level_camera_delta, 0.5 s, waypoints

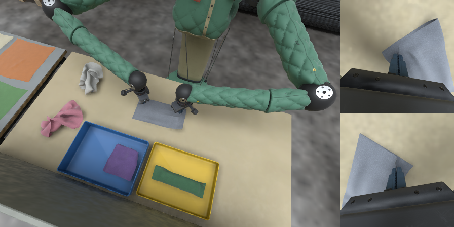R -131 823 430, 0 100 0, -49 0 87, 2. L 90 831 374, 0 100 0, -87 0 -50, 2. Base. Camera 847, 3 92 40, 100 -4 0

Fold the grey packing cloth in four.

R499499502500500501536 L507502504500500500522 B500500500
